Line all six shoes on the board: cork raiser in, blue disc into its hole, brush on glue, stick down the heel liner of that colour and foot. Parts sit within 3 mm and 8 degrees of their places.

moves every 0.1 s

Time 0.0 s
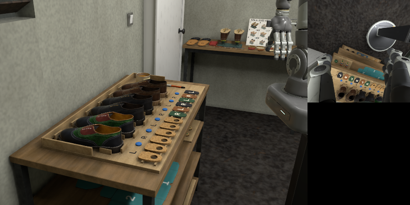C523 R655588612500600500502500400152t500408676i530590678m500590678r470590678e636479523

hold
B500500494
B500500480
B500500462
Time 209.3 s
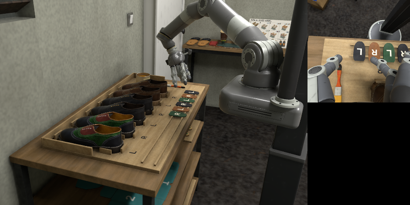C523 R552643658548586483467500406080t500440676i530624657m500544678r470625657e567533599

R503512491499499494500t500510500m500488500
R501507497499500497500t500510500m500488500
R501502499t500512500m500495500
Rt500512500m500495500
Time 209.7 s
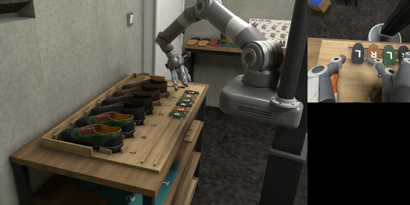C523 R553645657552584482467500405057t500452676i530624657m500532678r470625657e564536599

Rt500512500
Rt500512500
Rt500511500
Rt500501499i500499501m500495499r500497503
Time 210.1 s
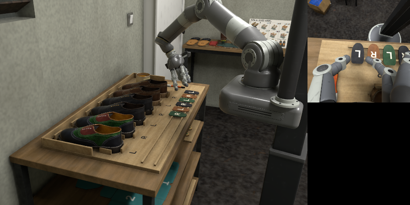C523 R552645657552584482467500405042t500464676i530624657m500530678r470625657e564536599

Rt500503500i500500499m500499500r500500501
R500502500m500498500r500499501
R499511500m500502500r500501499
R499519500t500501500i500503498m500498500r500499500
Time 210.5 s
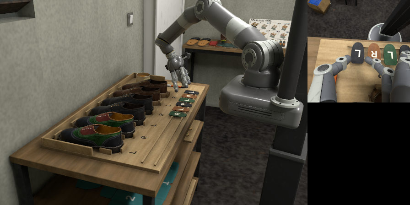C523 R552648657552584482467500405039t500466676i530620661m500528678r470623659e564537600

R500521500t500501500i500502498r500499501
R500518500t500501500i500504496m500499500r500502498
R500512501t500503500i500503497m500502500r500505496
R500508500t500502500
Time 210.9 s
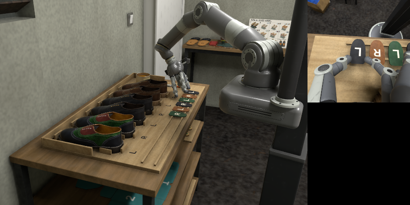C523 R552655657552584482467500405037t500467676i530624657m500528678r470623659e563543601

R500504500r500503497
hold
hold
R500500500500501500500t500504500m500496500
Rt500505500
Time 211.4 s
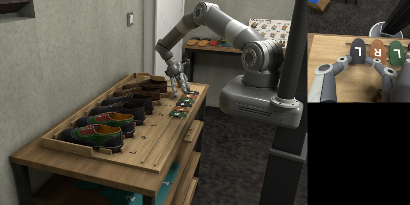C523 R552656657551584482467500406037t500468676i530625657m500528678r470625657e563543601

Rm500496500
Rt500505500m500496500
Rt500505500m500501500
Rt500505500m500501500
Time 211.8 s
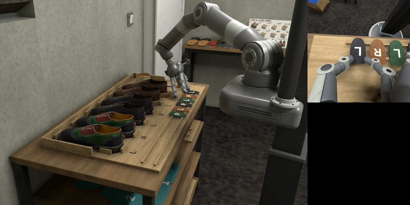C523 R552656657551584482467500406028t500474676i530625657m500525678r470625657e563543601

Rt500501500
R500500499t500501499i500498502m500496499r500497502
Ri500495504r500495505
R500499500i500494505m500495499r500494505
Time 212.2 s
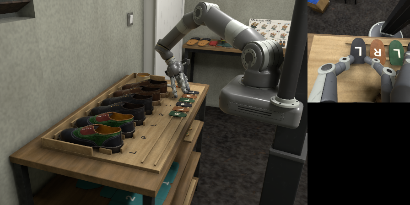C523 R552656657551584482467500406028t500474676i530623658m500526678r470622659e563543601

Rt500501500i500494505r500495505
R500499500i500496504r500496503
Ri500497503r500497502
Rr500499501
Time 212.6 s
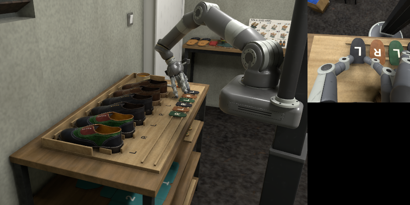C523 R552655657551584482467500406028t500473676i530618663m500525678r470617664e563543601

Ri500502498r500499501
R500498500i500502498
R500489499t500503499m500496499r500500499
R498480496500500501500i500498502r500500499
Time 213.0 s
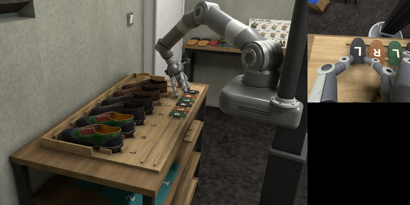C523 R552654657551584482467500406028t500473676i530618662m500525678r470616664e563542601

R491476488501500503500i500496503r500498501
R484474479502500505500r500497502
R476471469502500506500i500499500
R471467461502500508500i500499501r500498502e510456478
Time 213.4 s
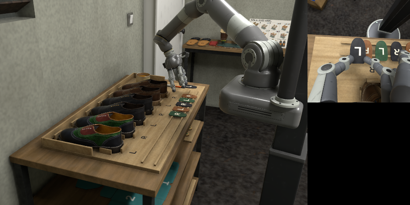C523 R545642648546588484467500406028t500474676i530614665m500525678r470614665e565527595

R468465457503500509500i500498501e513455475
R468465456503500510500
R468465456502500510500
R467465457502501509500
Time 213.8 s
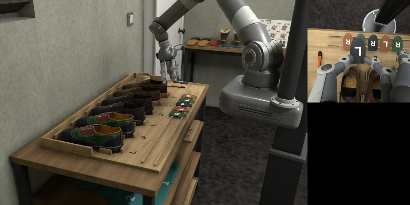C523 R531627629533594489468501405028t500474676i530612667m500525678r470613667e570508583

R467467457502501509500
R466470455503500510500
R465476453503500511500
R464484451503500511500
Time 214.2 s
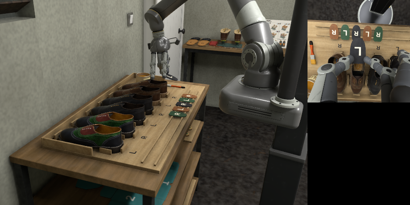C523 R515614610518598495467501406028t500474676i530612666m500525678r470613667e574495568

R463495451503500511500
R462503450503500511500
R463507450503500511500
R463509450503500512500
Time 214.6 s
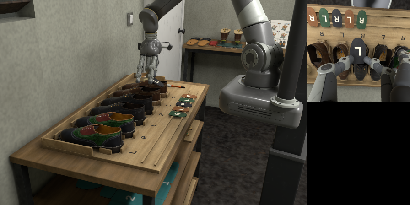C523 R499614588503600500467501406028t500474676i530612666m500525678r470613667e573489558

R463510450503500512500
R464510452503500511500
R467509457503499510500
R472508465502499509500
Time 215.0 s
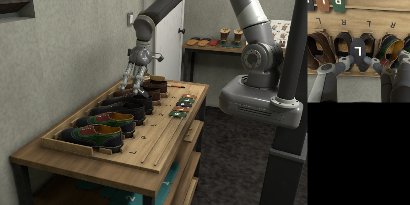C523 R483619567487599505467501406028t500474676i530612666m500525678r470613667e568488551

R481506476501500506500
R489503487501500504500
R495501494
hold
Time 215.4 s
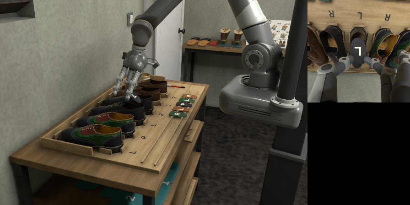C523 R477620560481598507467500406028t500474676i530612666m500525678r470613667e565488548

hold
hold
hold
hold
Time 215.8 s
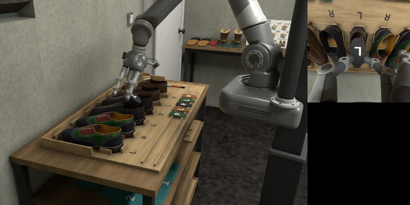C523 R477620560480598507467500406028t500474676i530612666m500525678r470613667e565488548

R502512500499501502500
R504524500499503503500
R505530500
R505529498
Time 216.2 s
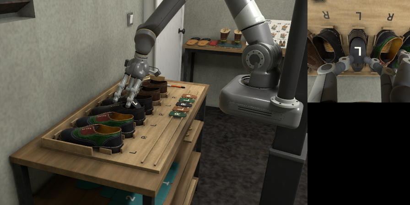C523 R478630560478597507464498407028t500474676i530612666m500525678r470613667e562491550

R504522498
R504515499
R503509500
R502506499
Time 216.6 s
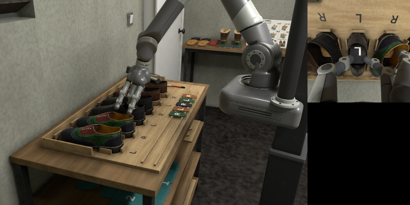C523 R480637559478597507465498407028t500474676i530612666m500525678r470613667e558493551

R500503499
R500501500
Rt500501499i500503498m500498499r500503498
Rt500499500i500509494m500501500r500508494
Rt500497500i500511492m500503500r500511491
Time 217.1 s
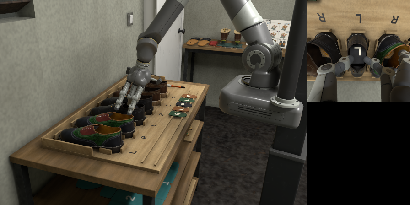C523 R480637559478597507465498407028t500473676i530616664m500524678r470616665e557493551

Ri500509493r500509492
hold
hold
hold
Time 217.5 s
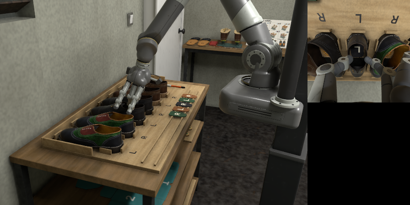C523 R480637559478597507465498407033t500471676i530624658m500527678r470624657e557493551

hold
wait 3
R501489500
R503479502500500498500t500497500m500502500
R514479507498500493500
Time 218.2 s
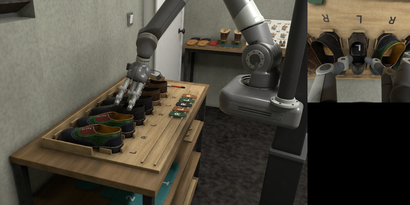C523 R481631560480598507465499406035t500470676i530624658m500528678r470624657e560491550

R525485513495500488500t500498500
R535492518493499482500
R542497520492499478500
R545506521492499476500
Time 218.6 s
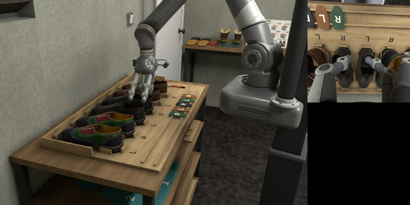C523 R498628567507600496466499406037t500469676i530624658m500529678r470625657e565492557

R545514522492499476500
R544524521492499477500
R542529520493499478500
R537529518494499481500
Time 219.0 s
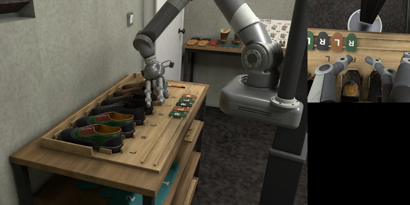C523 R517638576538591486467499406037t500469676i530624658m500529678r470624657e558502568

R530526514496500484500
R521519509498500489500
R513511505499499493500
R506505502
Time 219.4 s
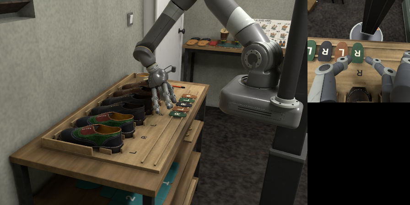C523 R525645579551584482468500405037t500469676i530624658m500529678r470624657e552511574

R502502501500500499500
R500500501
hold
hold
hold
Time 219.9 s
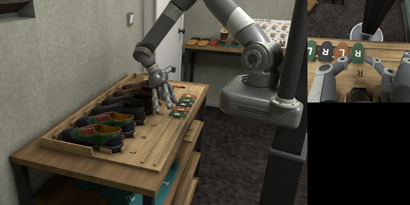C523 R525645579551584482467500405037t500469676i530624658m500529678r470624657e551512574

R500510500
R500520500
R500521500e495515510
R500517500e496512508
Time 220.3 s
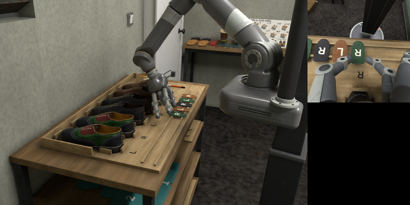C523 R525652579552584482467500405037t500469676i530624658m500529678r470624657e549516576

R501512500500501500500
R500508500
R499504500
hold
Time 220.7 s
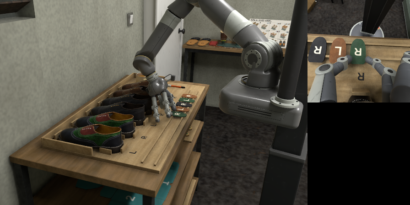C523 R525656579552584482467500406037t500469676i530624658m500529678r470624657e548519578

hold
Rt500505500m500495500
hold
Rt500505500m500495500
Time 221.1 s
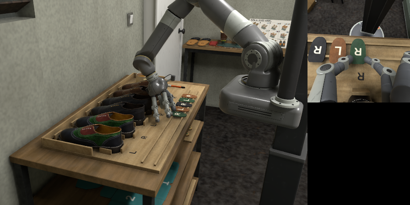C523 R525656579552584482467500406030t500472676i530624658m500525678r470624657e548519578

Rt500505500m500495500
Rt500505500m500495500
Rt500501499m500498499r500500501
Rt500502499i500499501m500497498r500496503
Ri500498502r500495505
Ri500497503m500497499r500493505
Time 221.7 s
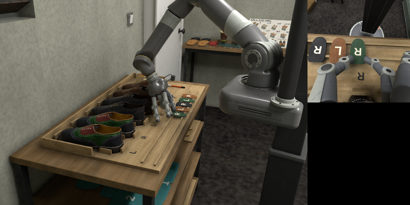C523 R525655579552584482467500406028t500473676i530623659m500525678r470622659e548519578

R500499500r500495504
hold
R500499500i500499500r500498502
hold
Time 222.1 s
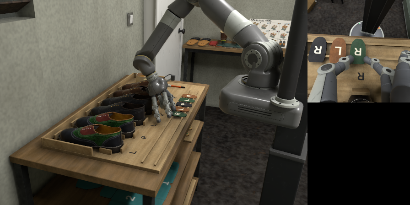C523 R525655579552584482467500406028t500473676i530619662m500525678r470617663e548519578

hold
R500490499m500496499
R498479498500500501500i500504497r500498501
R491472492501500504500
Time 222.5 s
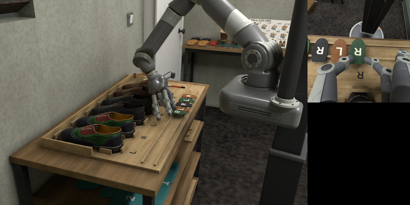C523 R525651579551584482467500406028t500473676i530614666m500525678r470615665e550516576

R484470485502500506500i500504497r500498501
R475465478504500509500r500499501
R469460473504500512500
R466457470504500513500
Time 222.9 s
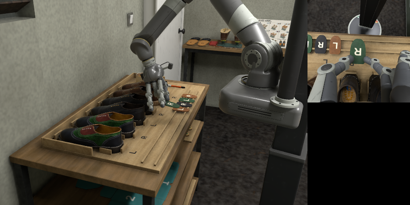C523 R514636570539591486467500406028t500473676i530618663m500525678r470613666e556503567

R465458469504500513500
R463462468504500513500
R462467466505500514500
R460478464505500515500
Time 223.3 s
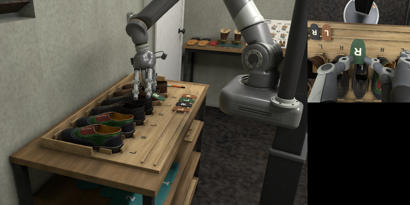C523 R497619556519598494467501406028t500473676i530618663m500525678r470613666e562492553

R457490463505500517500
R456501462505500517500
R457506463505500517500
R461508466505499515500
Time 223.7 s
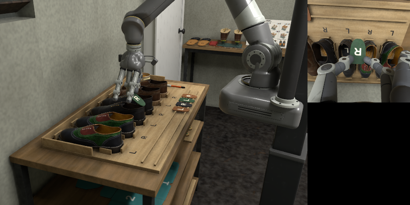C523 R478618540495600502466500406028t500473676i530618663m500525678r470613666e560489545

R468508472504499513500
R478506481503500510500
R487504490501500506500
R494502496500500503500
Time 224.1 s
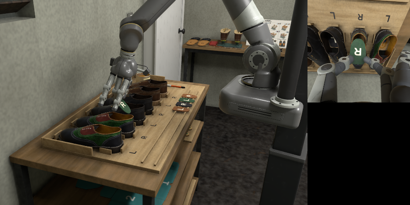C523 R467620531481598507467500406028t500473676i530618663m500525678r470613666e556490539

hold
hold
hold
hold
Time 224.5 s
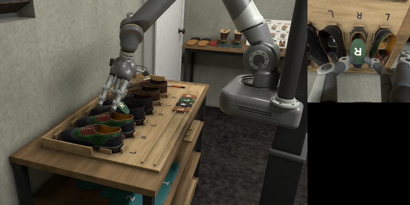C523 R466620531480598507466500406028t500473676i530618663m500525678r470613666e556490539

R503512499500500499500
R505524498500500498500
R505530498
R504528499
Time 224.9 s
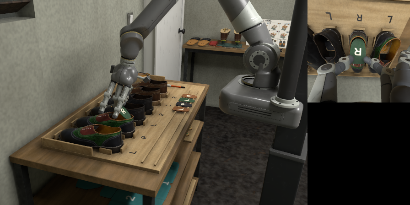C523 R468629530482598507466500406028t500473676i530618663m500525678r470613666e551493540

R505522499
R504515499
R503510499
R502506499
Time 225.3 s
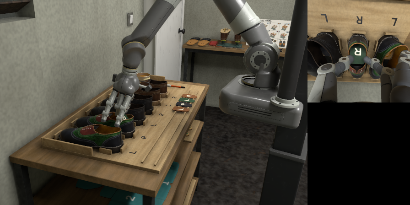C523 R469636530482598507467500406028t500473676i530618663m500525678r470613666e547496539

hold
hold
Rt500501499i500501499m500498499r500502498
Rt500499500i500504496m500501500r500508494
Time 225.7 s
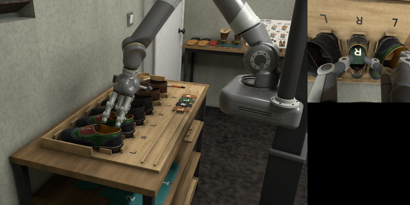C523 R470637529482598507467500406028t500473676i530618663m500524678r470614666e547496539

Rt500498500i500505496m500503500r500511491
Rt500497500i500505496
Rt500498500i500503497
Ri500505496
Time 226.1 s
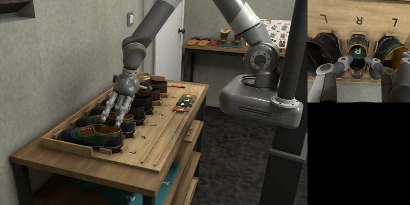C523 R470637529482598507467500406033t500471676i530620661m500527678r470624658e547496539

Ri500504496r500501499
hold
hold
hold
hold
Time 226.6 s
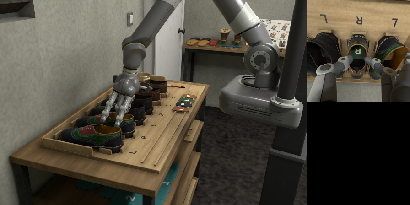C523 R470637529482598507467500406033t500471676i530625657m500527678r470624657e547496539

R500490501
R502480504500500499500t500497500m500502500
R511479514499500496500
R521486527497500493500t500498500
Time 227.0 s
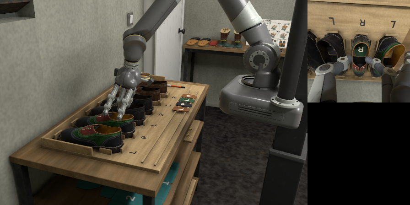C523 R473630533486599506467501406037t500469676i530625657m500529678r470624657e552493541

R530492540496500490500
R537496547496500488500
R540497550495500487500
R540497551495500486500
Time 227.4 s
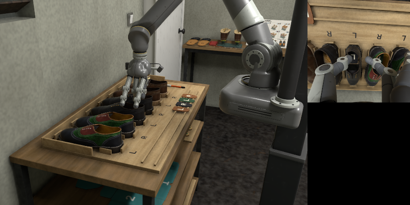C523 R489628554503600499467500406037t500469676i530625657m500529678r470624657e560492551

R540500551495500486500
R540504551496500486500
R540509551496500486500e503514528
R539513551496500486500
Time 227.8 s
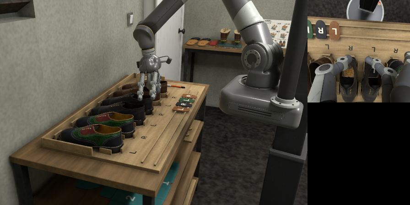C523 R507630575522597492468500405037t500469676i530625657m500529678r470624657e564496562

R539518551496501487500
R539522549496500487500
R539523548496500487500
R537523547497500487500
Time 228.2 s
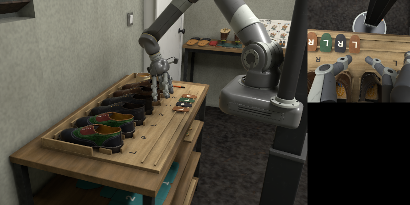C523 R524638596540591485467499406037t500469676i530625657m500529678r470624657e562506575

R533520543497500488500
R528517535498500490500
R519512524499500494500
R511507514500499496500
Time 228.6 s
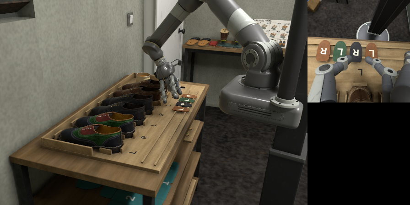C523 R535645610550585481467499406037t500469676i530625657m500529678r470624657e559516584

R505502506
R502501501
R500500500
R500500500500500500500
hold
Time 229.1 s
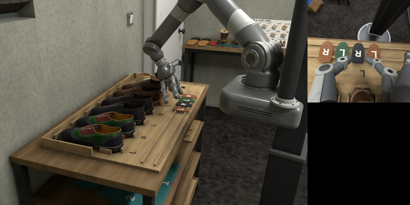C523 R536645611551584482467500405037t500469676i530625657m500529678r470624657e559517584

hold
R500510499
R499520499
R499521500
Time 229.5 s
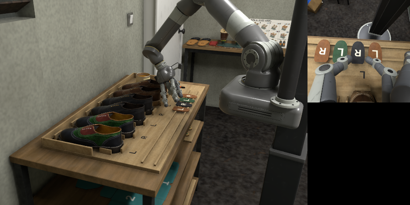C523 R536651610552584482467500405037t500469676i530625657m500529678r470624657e557520586

R500517500
R500512500
R500508500
R500504500
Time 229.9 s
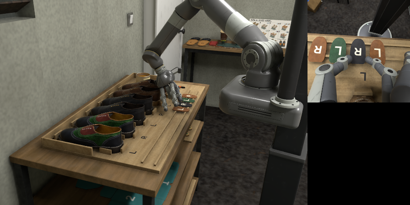C523 R536656610552584482467500405037t500469676i530625657m500529678r470624657e556524587

hold
hold
R500500500500501500500t500504500m500496500
Rt500505500m500495500
